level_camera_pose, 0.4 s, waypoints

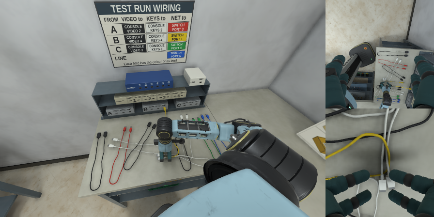R 16 616 285, 4 100 1, 0 1 -100, 26, tips 19 -21 109, 19 21 109, -19 21 110, -19 -21 109. L -494 74 99, 0 100 0, -22 0 97, 112, tips 19 66 131, 19 -66 131, -19 -66 131, -19 66 131. Base. Head -38 45. Camera 648, 0 71 71, 100 0 0
R504654321504600501500501400026t500500500i500500500m500500500r500500500 L376518275500600500478500597112t500500500i500500500m500500500r500500500 B500500500 E500500

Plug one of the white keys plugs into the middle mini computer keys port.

R504655320504600500500500400026t500501500
